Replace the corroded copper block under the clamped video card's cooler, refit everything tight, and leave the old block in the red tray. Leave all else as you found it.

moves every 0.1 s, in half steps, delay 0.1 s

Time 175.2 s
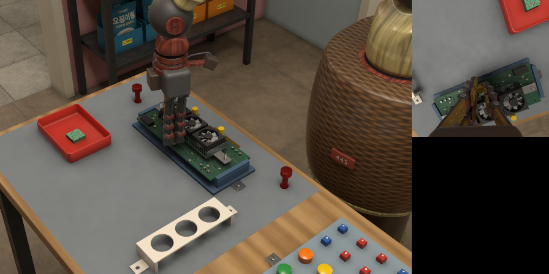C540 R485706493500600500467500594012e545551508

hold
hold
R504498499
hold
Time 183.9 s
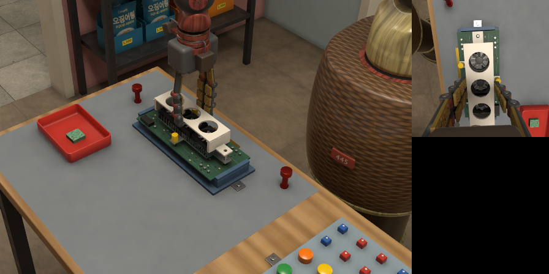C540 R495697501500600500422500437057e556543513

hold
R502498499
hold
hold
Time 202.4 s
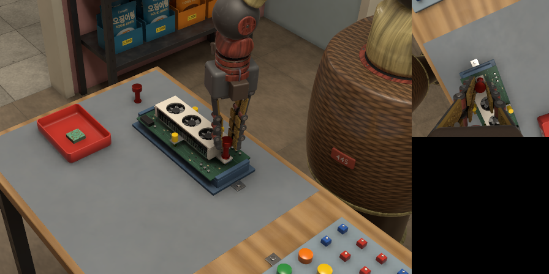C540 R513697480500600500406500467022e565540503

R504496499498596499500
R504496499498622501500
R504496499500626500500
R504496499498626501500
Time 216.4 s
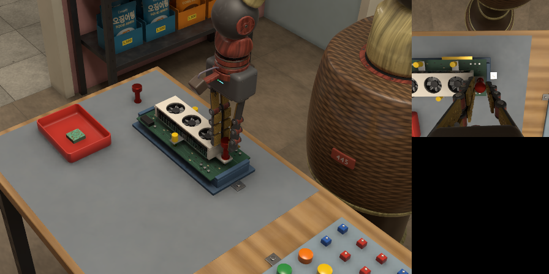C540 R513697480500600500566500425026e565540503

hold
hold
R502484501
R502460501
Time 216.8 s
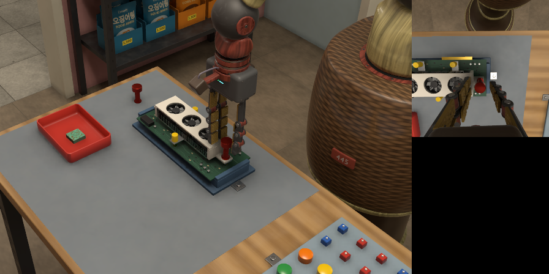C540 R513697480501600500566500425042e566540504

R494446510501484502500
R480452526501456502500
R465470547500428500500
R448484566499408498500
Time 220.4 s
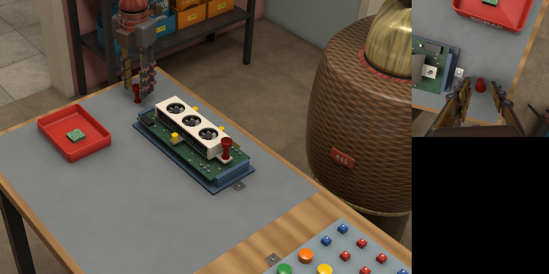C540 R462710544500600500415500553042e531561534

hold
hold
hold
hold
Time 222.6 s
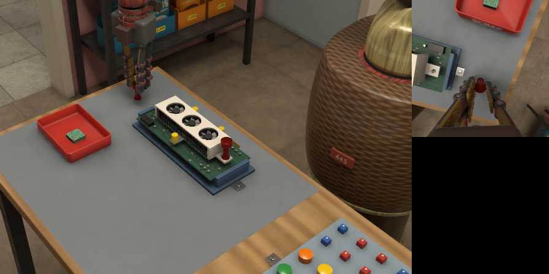C540 R463705543500600500411500546023e534558534

R514410484500404500500
R524414473500392500500
R532426458500386500500
R544442447501384498500
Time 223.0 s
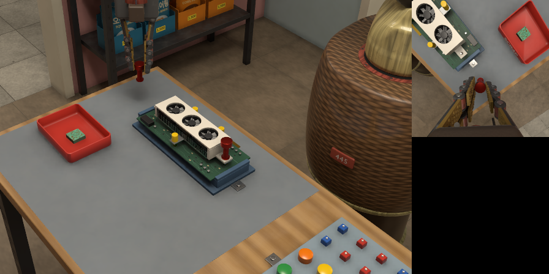C540 R465690540499600500401499486023e541550532

R551464436501384498500
R552482432499386498500
R546504442498392499500
R534522458498408501500
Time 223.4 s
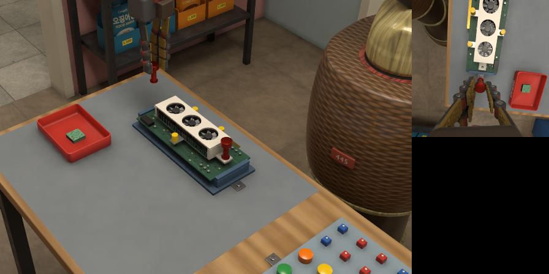C540 R475684527500600501441501419023e550543526

R521542478500442500500
R508550492
R504536499
hold
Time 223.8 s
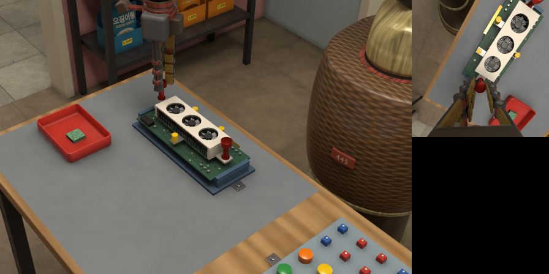C540 R478694523501600500472501404023e548546523

R504496501
hold
hold
R500498500
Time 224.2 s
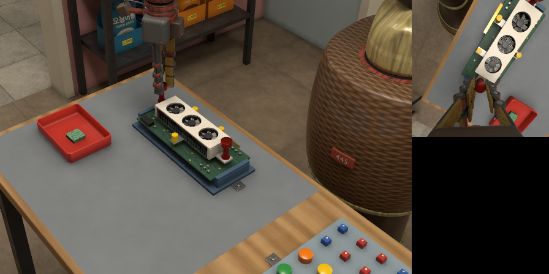C540 R478694523500600500472500404023e548546523

R500500500
R502502499
R502504499
R502506499
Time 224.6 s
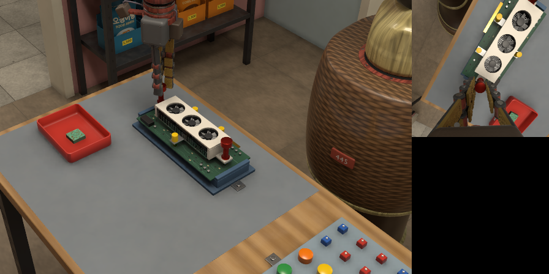C540 R478695523500600500472500404023e547546523

R502506499
hold
hold
hold
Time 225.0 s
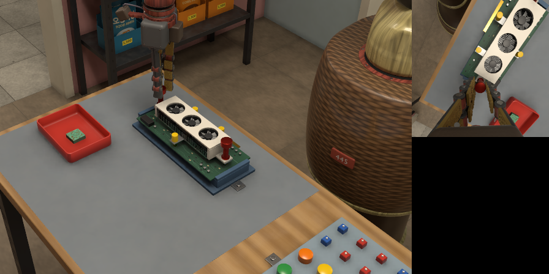C540 R478696523500600501472500404023e546547523

R504500501
R504504501498508501500
R504504499498548501500
R504500499498594499500
R504500499500620500500
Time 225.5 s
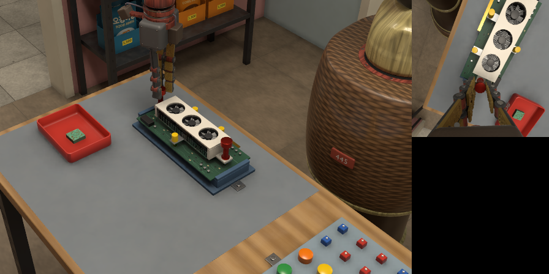C540 R478697523500600500444500417023e546547523

R504500499500626500500
R504500499498628501500
R504500499498628501500
R504500499498628501500
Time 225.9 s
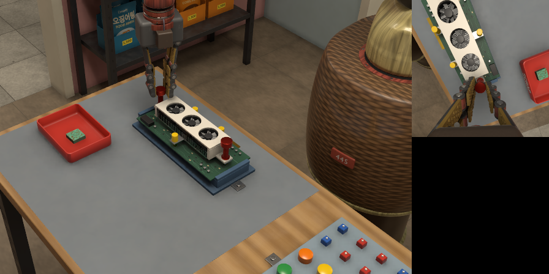C540 R477697523500600500401500490023e546548523

R504500499498628501500
R504500499498628501500
R504500499500628500500
R504500499500628500500
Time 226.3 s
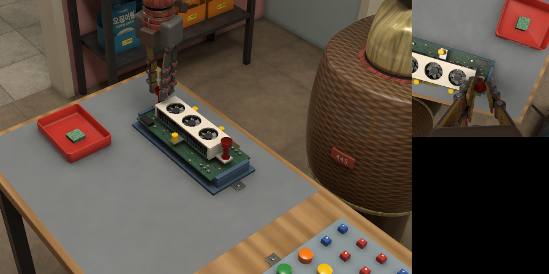C540 R477697523500600500428500570023e546548523

R504500499498628501500
R504500501498628501500
R504500501498628501500
R504500501500628500500
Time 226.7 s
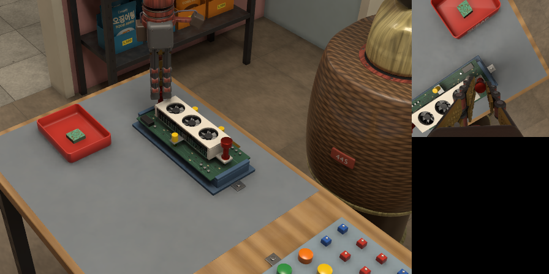C540 R477697523500600500508500600023e546548523

R504500501500628500500
R504500501498626501500
R504500501498628501500
R504500501500628500500
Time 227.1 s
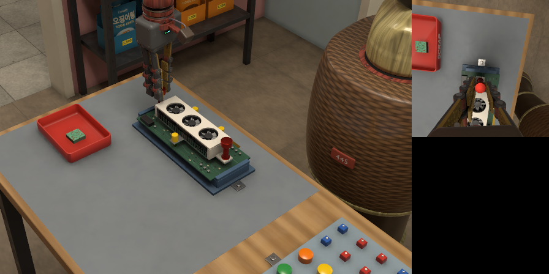C540 R478697523500600500582500558023e546548523

R504500499500628500500
R504500499500628500500
R504500499500628500500
R506500498500628500500
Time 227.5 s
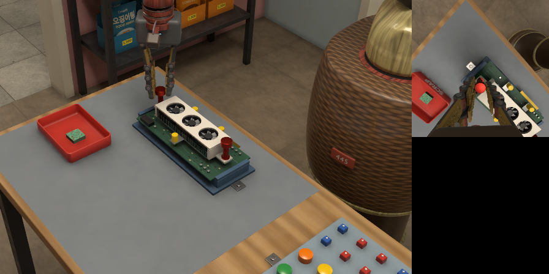C540 R478697523500600500599500485023e546548523

R506500498500628500500
R506500498500628500500
R506500498500620500510
R504500499500578500500
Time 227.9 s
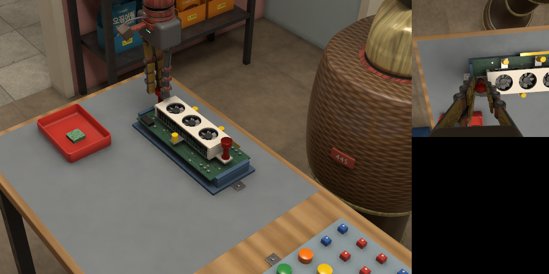C540 R478697523500600500543500410023e546548523

R504500499500526500500
R504500499500458500500
R504498499500406500500
R502496501500376500500
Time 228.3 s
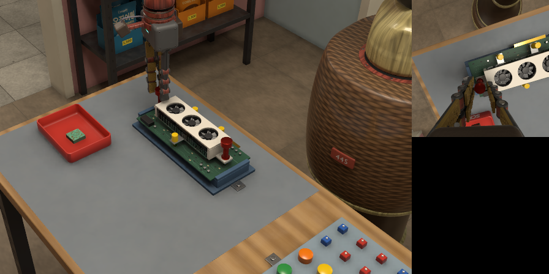C540 R478698523500600500549500413031e545548523

R502494501500370500500
R504496501500370500500
R502496499500372500500
R502496499500372500500
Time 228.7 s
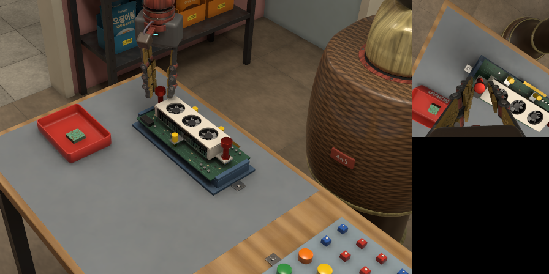C540 R478697523500600500599500483033e546548523

R502496499500370500500
R502496501500370500500
R502496501500370500500
R502496501500372500500
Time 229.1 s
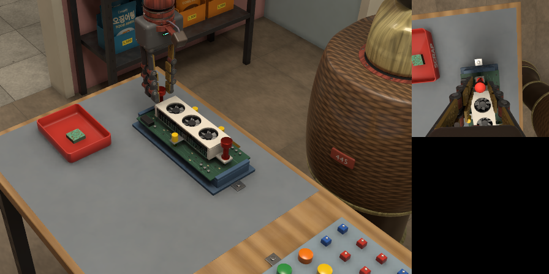C540 R478697523500600500567500574033e546548523

R502498499500372500500
R502498499500372500500
R502496499500370500500
R504496499500370500500
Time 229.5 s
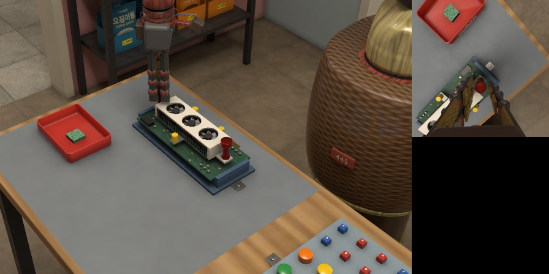C540 R478697523500600500495500600033e545548523

R504496501500370500500
R504498501500372500500
R502496499501372502500
R502496499501370502500
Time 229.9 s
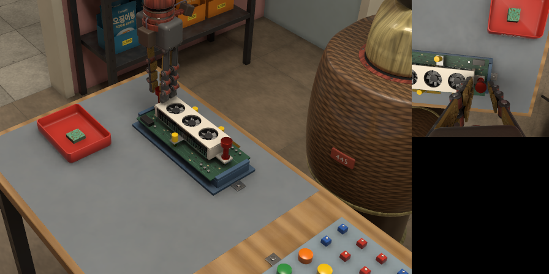C540 R478697523500600500413500549033e546548523

R502496499500370500480
R502496501500370500500
R502496499500380500500
R502496499500420500500
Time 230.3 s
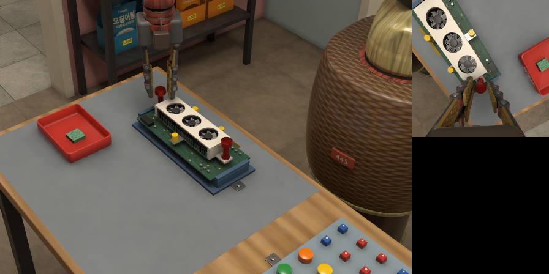C540 R478697523500600500407500464026e546548523

hold
hold
R504498501501500502500
hold
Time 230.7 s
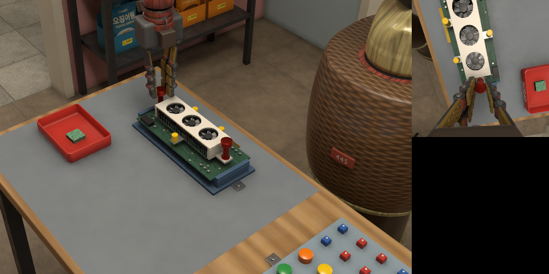C540 R478697523500600500413500451023e545548523

hold
hold
R504496501500550500500
R504496501500600500500
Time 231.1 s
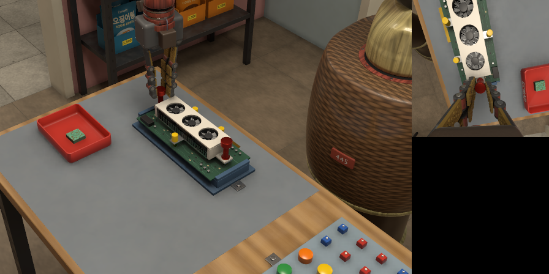C540 R478697523500600500409500460022e546548523

R504496501500628500500
R504496501500630500500
R504496501498630501500
R504496501498630501500
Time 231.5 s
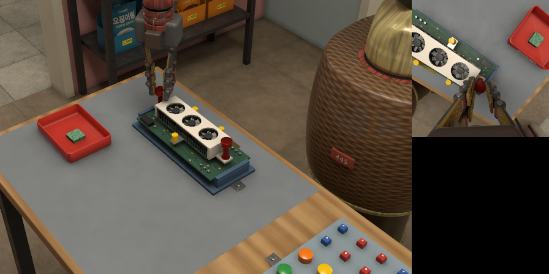C540 R477697523500600500411500545022e546548523

R504496501500630500500
R504496499500632500500
R504496499500632500500
R504496499500630500500
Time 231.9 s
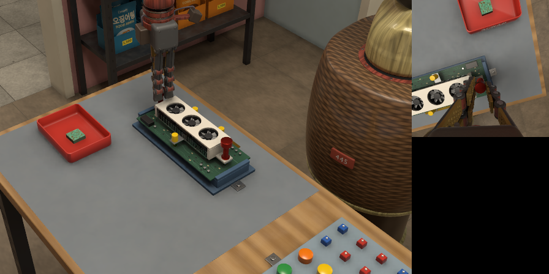C540 R477697523500600500480500598022e546548523

R504496499500630500500
R504496499500630500500
R504494499498630501500
R504494499498630501500
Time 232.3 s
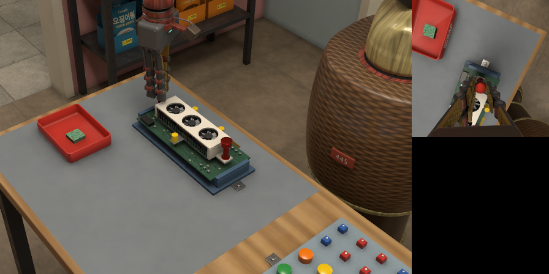C540 R477697523500600500563500577022e546548523

R504494499500632500500
R504494499500632500500
R504494499501630502500
R504494499501630502500
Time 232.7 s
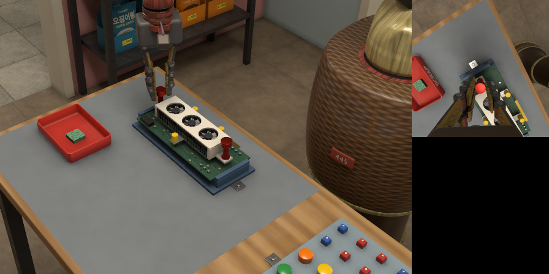C540 R478697523501600500600499509022e546548523

R504494499499630502500
R504494499499630502500
R504494499499630502500
R504494499500622500511
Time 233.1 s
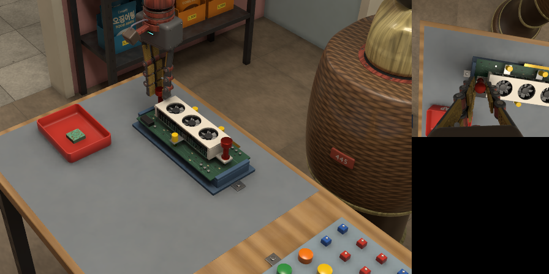C540 R478697523500600500570500429022e546548523

R504494499500582500500
R504494499500528500500
R504494499500458500500
R504494499500406500500
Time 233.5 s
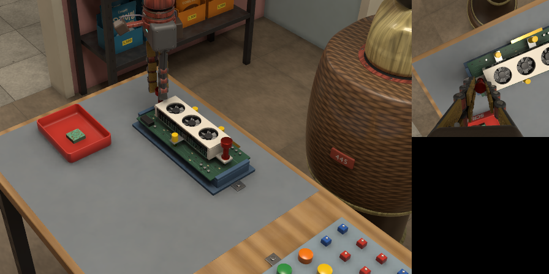C540 R478697523500600500534500406024e546548523

R502494499500378500500
R500496500500372500500
R501496502500370500500
R502496501500370500500
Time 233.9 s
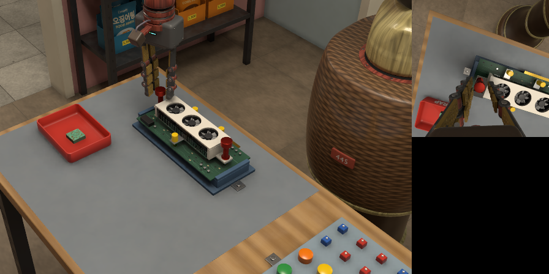C540 R478697523500600500596500472033e546548523

R502496501500370500500
R502496499500370500500
R502496499500370500500
R502496499500372500500
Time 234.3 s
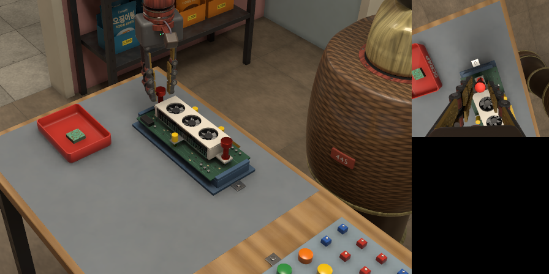C540 R478697523500600500582500558033e546548523

R504498501500372500500
R504498501500370500500
R504496501500370500500
R502496499501370502500
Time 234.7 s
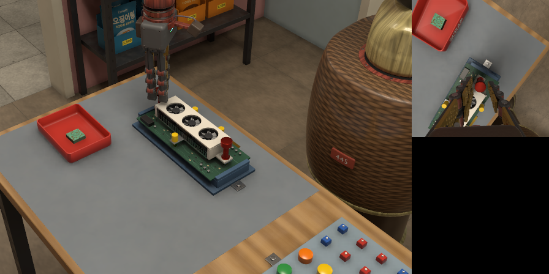C540 R478697523500600500506500600033e546548523

R502496499501372502500
R502496499500372500500
R502496499502372499500
R502496501502370499500
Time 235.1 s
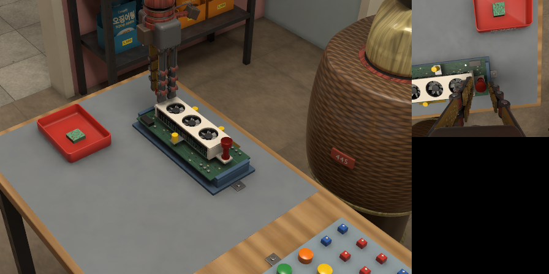C540 R478697523500600500426500567033e546548523

R504498499500370500500
R502496499500370500479
R502496501500370500500
R502496501500380500500
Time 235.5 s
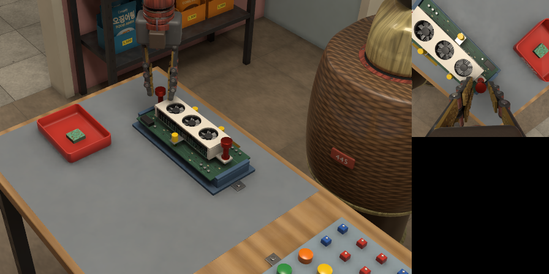C540 R478697523500600500400500495033e546548523

R502496499500422500500
R502498499501474502500
R504496499501542502500
R504496501500596500500
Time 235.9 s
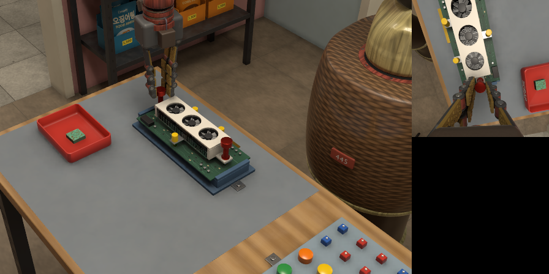C540 R478697523500600500411500454024e546548523

R504496501498624501500
R504496501498630501500
R504496499500630500500
R504496499500630500500
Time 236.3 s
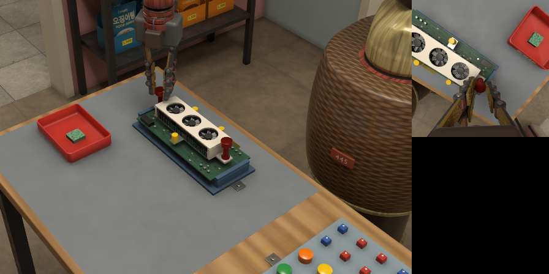C540 R477697523500600500406500535023e546548523

R504496499500630500500
R504496499498630501500
R504496499498628501500
R504496499498628501500
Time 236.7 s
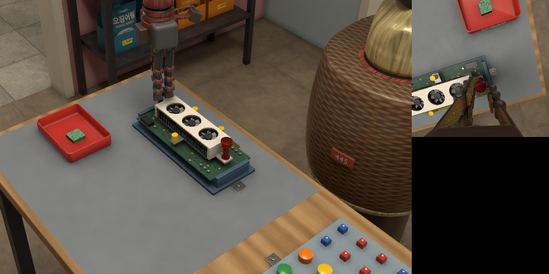C540 R477697523500600500469500595023e546548523

R504496499500630500500
R504496499500630500500
R504496499498630501500
R504496499498630501500
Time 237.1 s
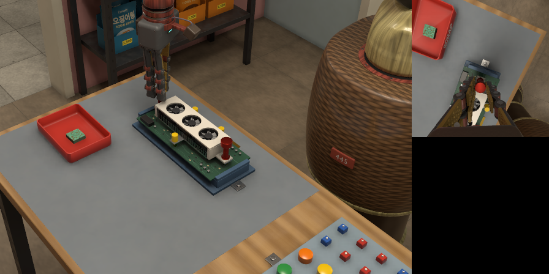C540 R478697523500600500564500577023e546548523

R504496499500630500500
R504496499501628502500
R504496499501628502500
R504496499499630502500
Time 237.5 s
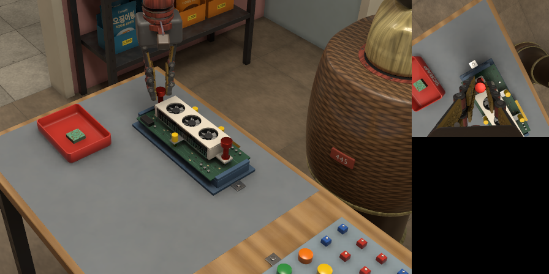C540 R478697523500600501600500498023e546548523

R504496499498630501500
R504496499498630501500
R504496499500628500500
R504496499500622500510
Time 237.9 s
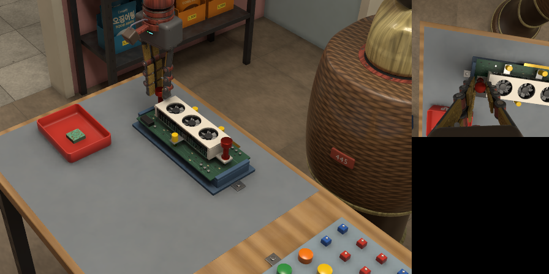C540 R478697523500600500561500421023e546548523

R504496499500580500500
R504496499500534500500
hold
hold
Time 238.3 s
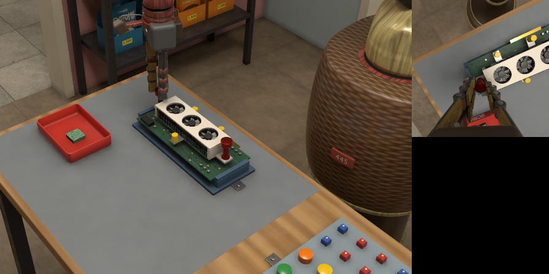C540 R478697523501600500529500404028e546548523

hold
hold
hold
hold
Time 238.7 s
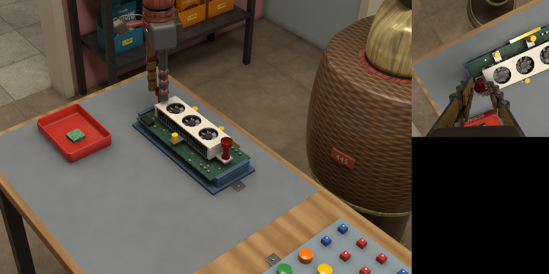C540 R478697523501600500530500404033e546548523

hold
R502496501501452502500
R502496501500402500500
R504496501500372500500
R502498499500370500500
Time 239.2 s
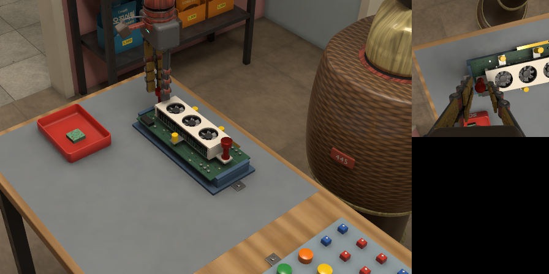C540 R478697523500600500558500418033e546548523

R502498499500370500500
R502496499500372500500
R504496501500372500500
R504496501500370500500
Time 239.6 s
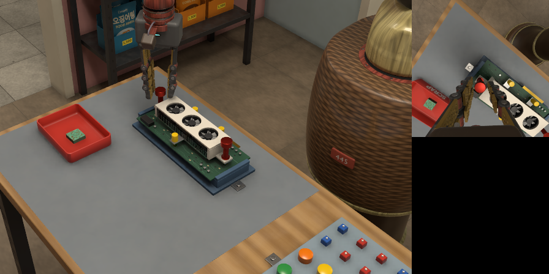C540 R478697523500600500600500494033e546548523

R504496501500370500500
R502496499500370500500
R502496499500372500500
R502496499500372500500
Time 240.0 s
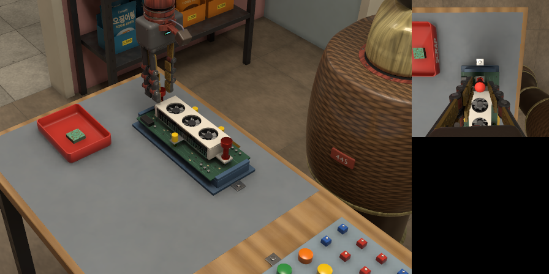C540 R478697523500600500558500581033e546548523

R502496499500370500500
R502496501500370500500
R502498501501370502500
R502498501501372502500
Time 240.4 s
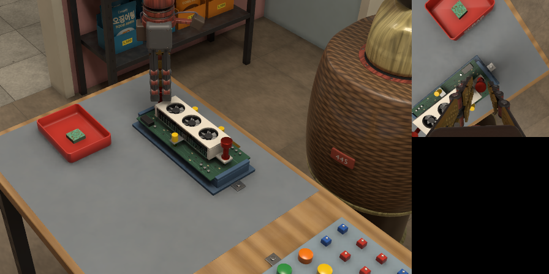C540 R478697523500600500484500599033e546548523

R504496499502372499500
R502496499502370499500
R502496499500370500500
R502498501500370500480
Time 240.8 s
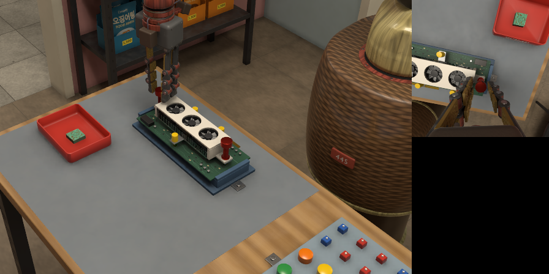C540 R478697523500600500408500539033e546548523

R504496501500372500500
R504496499500380500500
R504496499500420500500
R502496499501474502500
